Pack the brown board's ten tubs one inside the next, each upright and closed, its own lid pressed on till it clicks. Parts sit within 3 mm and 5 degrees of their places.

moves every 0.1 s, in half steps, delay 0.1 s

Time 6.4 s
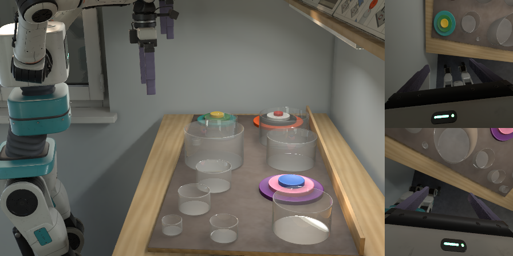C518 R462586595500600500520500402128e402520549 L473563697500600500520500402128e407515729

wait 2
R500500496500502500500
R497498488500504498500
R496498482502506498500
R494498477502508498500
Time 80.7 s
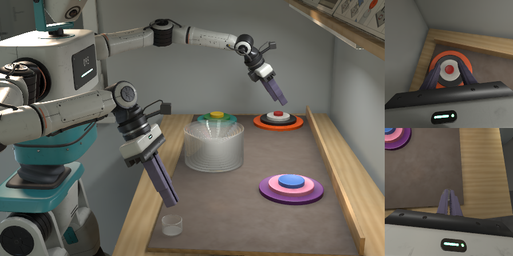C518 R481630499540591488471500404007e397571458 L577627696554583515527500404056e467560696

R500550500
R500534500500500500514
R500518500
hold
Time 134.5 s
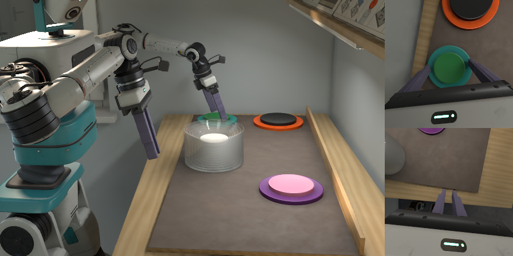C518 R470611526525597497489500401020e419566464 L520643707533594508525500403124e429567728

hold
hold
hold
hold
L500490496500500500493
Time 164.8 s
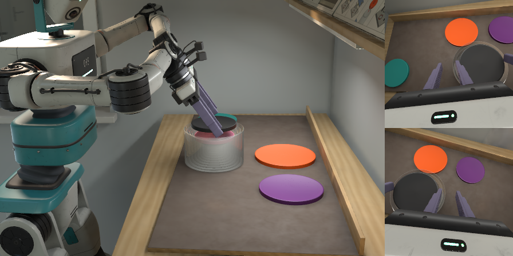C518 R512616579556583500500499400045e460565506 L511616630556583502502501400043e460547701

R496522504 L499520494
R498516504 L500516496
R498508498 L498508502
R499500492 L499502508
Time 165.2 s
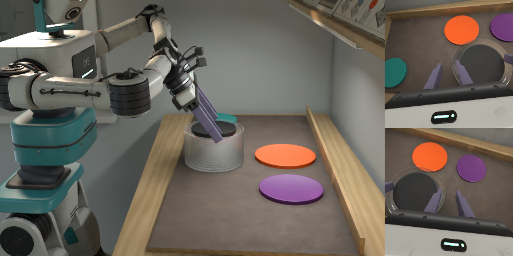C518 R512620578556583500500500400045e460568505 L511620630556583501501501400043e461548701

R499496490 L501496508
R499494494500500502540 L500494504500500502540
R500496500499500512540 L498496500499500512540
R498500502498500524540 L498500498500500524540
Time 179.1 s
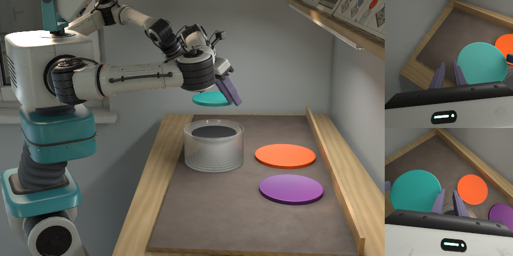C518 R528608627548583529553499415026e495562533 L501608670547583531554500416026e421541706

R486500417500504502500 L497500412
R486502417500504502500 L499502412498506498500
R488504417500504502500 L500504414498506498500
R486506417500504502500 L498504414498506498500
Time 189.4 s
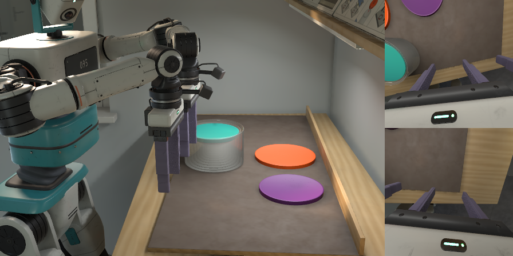C518 R479616497500600500480500402087e413563465 L490616547500600500480500402088e478552622

hold
hold
R510484503500500498460 L511484505500500498460
R523470508499500494460 L525470512500500496460
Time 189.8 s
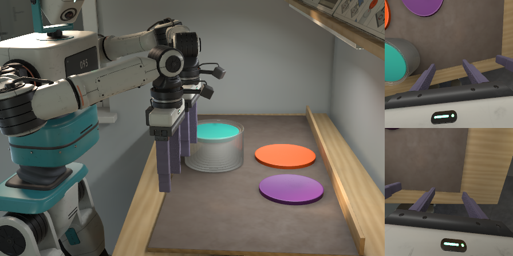C518 R480616498500600500480500402087e414563465 L490616547500600499480499402088e478552622

R546478518499500490460 L548478519497500490460
R569496523497502486500 L569496527497502486500
R581508528496502484500 L584508532496502484460
R583512530496502482460 L588512534496500482463
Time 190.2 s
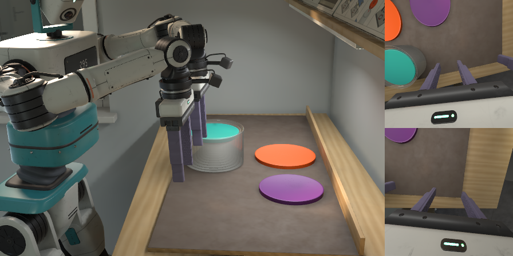C518 R489612501507600499479500402071e420561469 L500612552507600498479499402047e479550626

R583514530496502482461 L586514532496502482500
R583516530496500482500 L584516532496502482500
R583518530496500480500 L586518532496500482500
R581520528494502480500 L586520532496500482500
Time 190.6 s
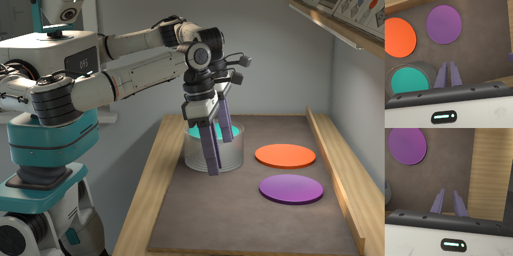C518 R508615508519598496478500402016e430562476 L519615559520598495478499402010e482552634

R581522528494502482500 L584522532496502482500
R581524530496500482500 L584522534494502482500
R581524530496500482500 L584524532494500484500
R579526528496502482500 L583526530496500484500
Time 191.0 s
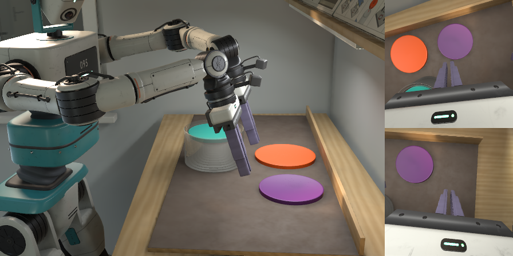C518 R526620514531595493478500403010e439565485 L538619566532594491477499403010e484556640

R579528526496502482500 L584528532496502482500
R579530526496500482500 L580530532496502482500
R575534527496500482500 L575532531496500484500
R567538524496502484500 L569536525497500486500
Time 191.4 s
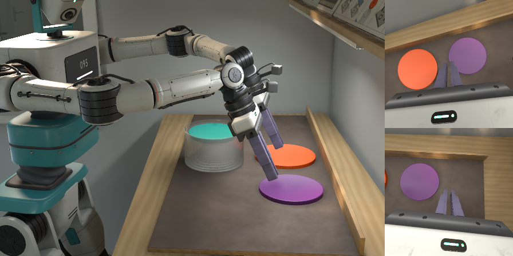C518 R543626521542590490477500403010e447568496 L557626573543589488476499403010e486561643

R546542516499502488500 L548540517497502488500
R525540508499500492500 L525538510
R510524499 L509522505
L502506500
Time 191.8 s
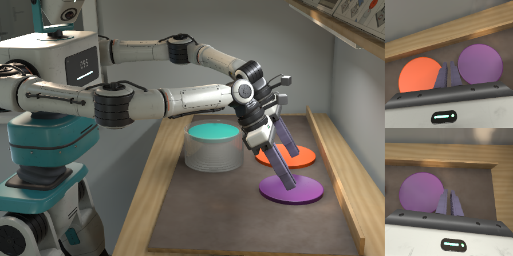C518 R554634524549586488476500403010e451574504 L567634578549586486475499403010e486567644

R500500500
hold
hold
hold
R497510490 L499510490
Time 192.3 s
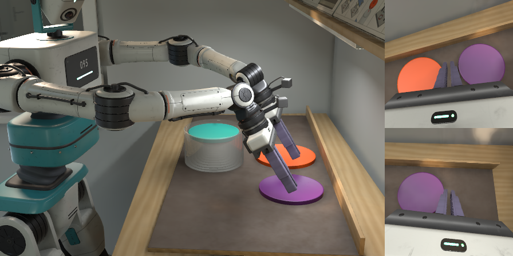C518 R554635524550586488476500403010e451574504 L568635578550586486475499403010e486568644

R494522480500502500500 L500522484
R496534484 L501534486
R500538496 L500536496500502498500
R500532500 L498534502
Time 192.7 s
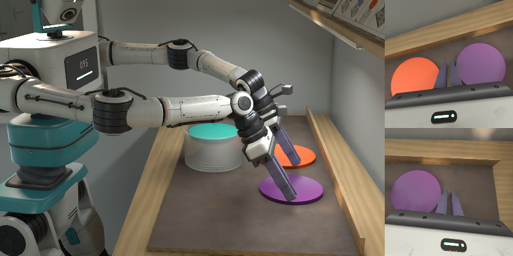C518 R554641522550586487475500403010e450576502 L568641575550586486475499403010e486570641

R500524502 L500524500500500500500
R503512508 L497512490
R504504516 L496504484
R503500514 L497500488
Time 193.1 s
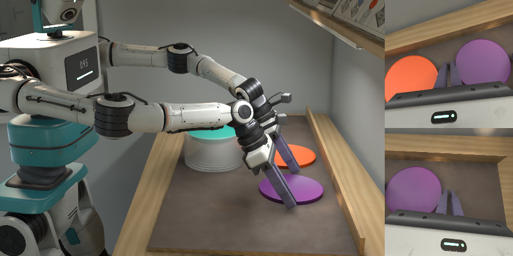C518 R554645523550586487475500403010e451579504 L567645574550586486475499403010e485573640

R503500508 L497500492
hold
R501496506 L497496494
R499482506 L496480498
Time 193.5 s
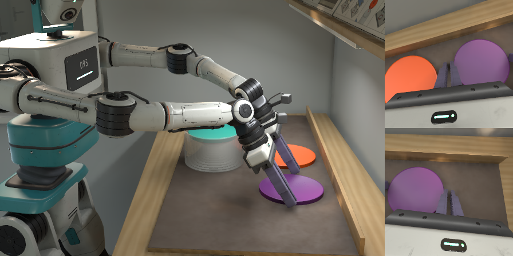C518 R554645524550586487475500403010e451579505 L567645573550586487475500403010e485573638

R495462511 L492462503
R488444519 L483446512498498500500
R483436528502496500500 L476436520
R477432534502494500500 L469432527498498500500
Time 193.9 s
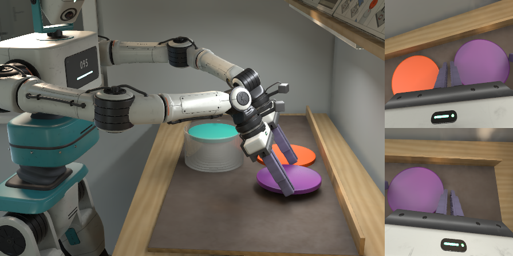C518 R552636526550586487475500403010e451575504 L565636576550585487476500403010e486569642

R474430539 L465432532498496500500
R472430541500496500500 L463432534500496502500
R472432541500494500500 L461432534500496502500
R472434541502494500500 L461432534498496500500
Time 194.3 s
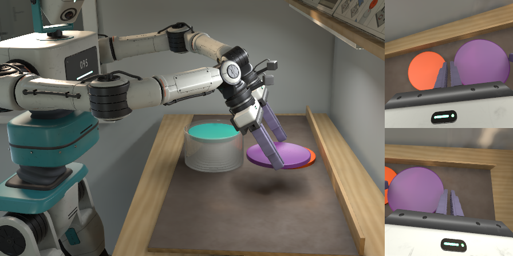C518 R547622534550586488478499402010e450568501 L557622583551585489479500402010e486559654

R468438545502494500500 L459436536498496500500
R463450552502494500500 L452452545498496502500e483462556
R460466558502492500500 L445468552498494502500
R456480563502492502500 L441480554498494502500
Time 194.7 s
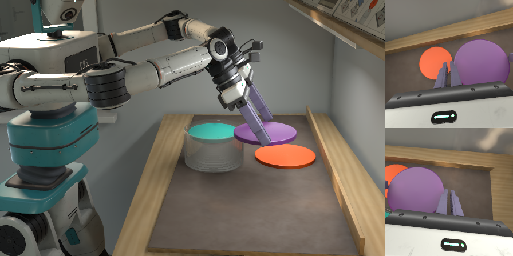C518 R539610543551585490482499402010e449561500 L548610593552585491483500402010e483551666

R452490563502492502500 L439490556500494502500
R452496565502492500500 L439496558500494502500
R452496565502492500500 L439498558498494500500
R452498565502492500500 L439500558498494500500
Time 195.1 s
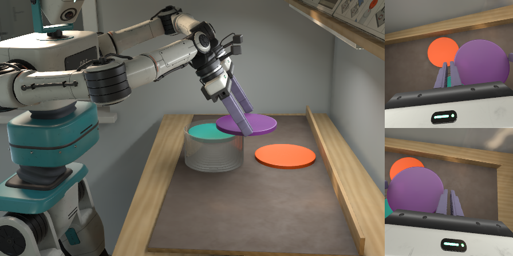C518 R529608556551586493488499401010e449559501 L535608606552585493488500401010e478548680

R452500567502492500500 L439500558500492502500
R452504565502492500500 L439504558500492502500
R454506565502492500500 L439506556498494502500
R456512563502492502500 L443512554498494502500
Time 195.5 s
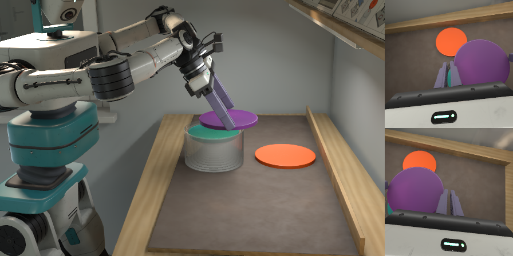C518 R519609569552586495493499400009e451558504 L522609619552585496493500400010e471549694

R459518556502492502500 L449518549498494502500
R472528541 L465528532
R484532524502496500500 L481534514500498500500e490508517
R493522513 L492524503
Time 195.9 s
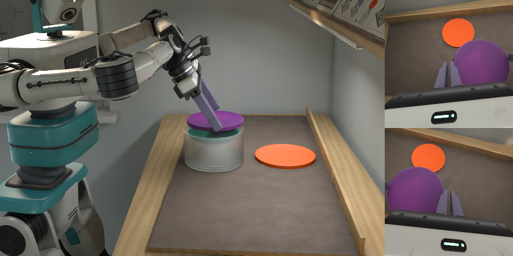C518 R512613578551586497496499400009e453559509 L513613629552585498497499400009e465553704

R497508506
hold
hold
hold
R500508504 L500508496
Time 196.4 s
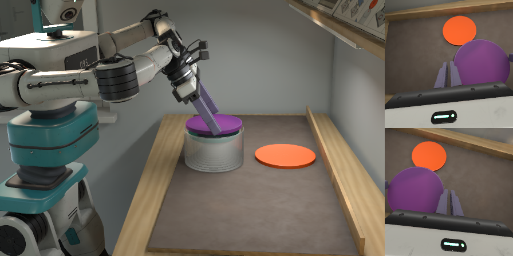C518 R511615579551586498497499400009e453560509 L513615629552585499497500400009e464553704

R500514504 L498514496
R498514504 L498514496
R498510504 L500510498
R500506498 L500506504
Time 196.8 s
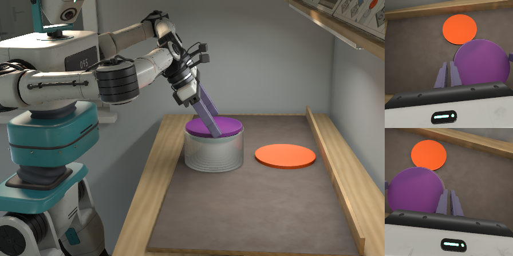C518 R511618579551586498497499400009e453561509 L512618629552585499497500400010e465554704

R499500490 L501500510
R499490490 L501490508
R500482496 L498482502
R500486498 L500486502
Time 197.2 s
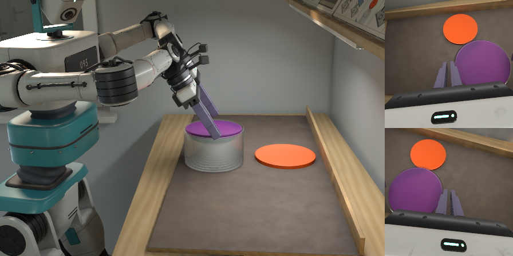C518 R511618577551586499498500400010e452561507 L512618631552585498497499400010e463554706

R500496500500500502540 L500496502500500504540
R500502500499500514540 L498502500500500516540
R496504502501502528540 L496502496501500528540
R494502505502500536540 L495504494501500534540
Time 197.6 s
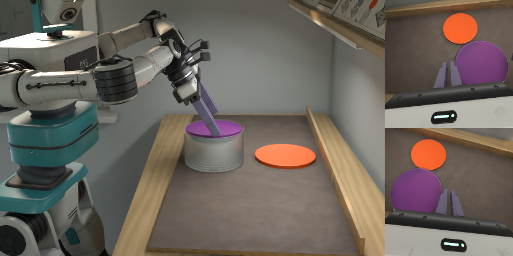C518 R511616577547588499498500400010e453560508 L512616631547588498497499400010e463554706

R494504503502500536540 L494504497502500536540
R494504503501500534532 L494504497501500534530
R494504505501500534500 L494504497501500534500
R494504503501500534500 L494504497501500534500
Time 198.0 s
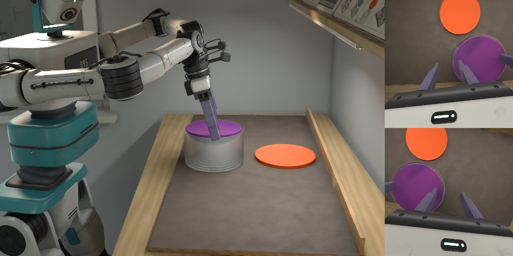C518 R509617578522598499497500400076e455560515 L511617630523597499497499400071e467552700

R494506503501500532500 L496506496501500532500
R496512502500500520500 L496512498500500520500
R498520502 L498520500e504502496
R500520500 L498520500
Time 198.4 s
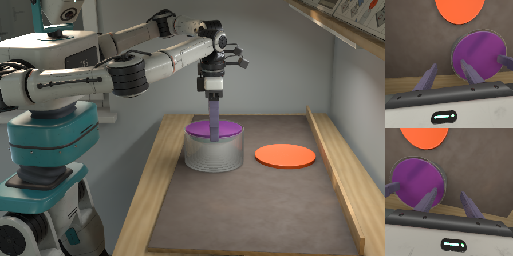C518 R508618579500600500497500400076e457561525 L510618629500600499497499400076e472553695

R500516498 L500514498
L502510500
R500516498
hold
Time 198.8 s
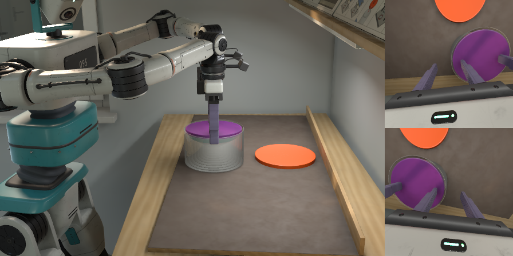C518 R508620579500600501497501400076e457562524 L509621629500600499497499400076e472553695

hold
R500510498
R500504498 L502502502
L502502500
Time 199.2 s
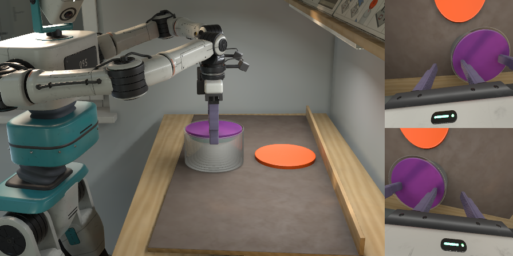C518 R508620579500600502497502400076e457563524 L509621629500600498497498400076e472553695

R500504496
R499506494 L502504498
L502504496
R500506496 L500502498
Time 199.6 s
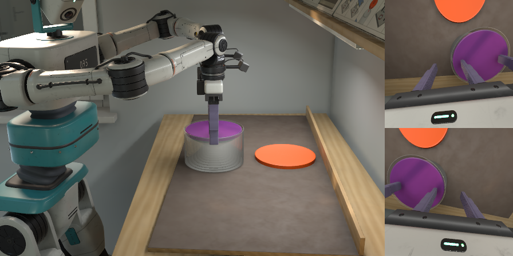C518 R508620578500600500497500400076e457563524 L509621629500600499497499400076e472553695

R500504498 L500500498
R502496500 L500496498
R502486500 L500494500
R500488502 L502496504
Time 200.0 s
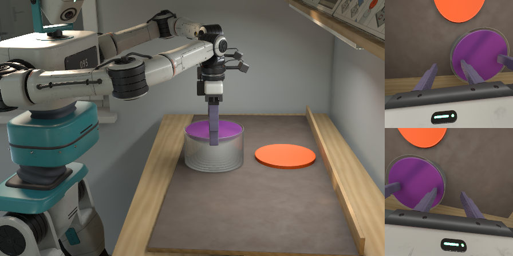C518 R508620578500600500497500400076e457563524 L509621628500600499497499400076e472553695

R501500506 L503500506
R503512506 L502506504
R500518502 L500510502
R500512500
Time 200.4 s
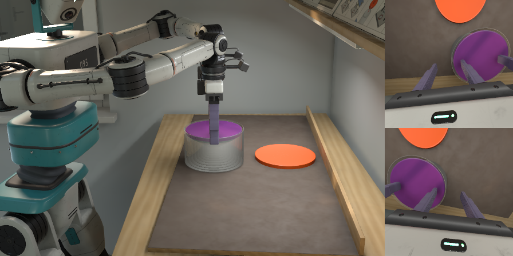C518 R508621579500600500497500400076e457562525 L510621629500600499497499400076e472553695

R500506498
hold
hold
R500510498 L500510500
R498516498 L498516500
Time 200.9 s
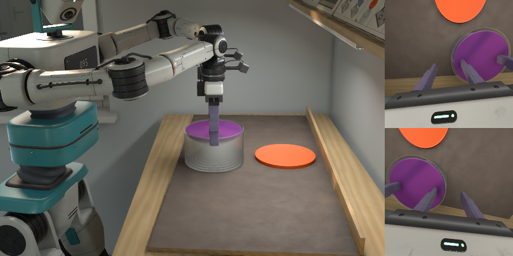C518 R508621579500600501497501400076e457563524 L510621629501600499498499400076e472553695

R498522498 L498520502
R498526498 L498526502
R498528496
R498524496
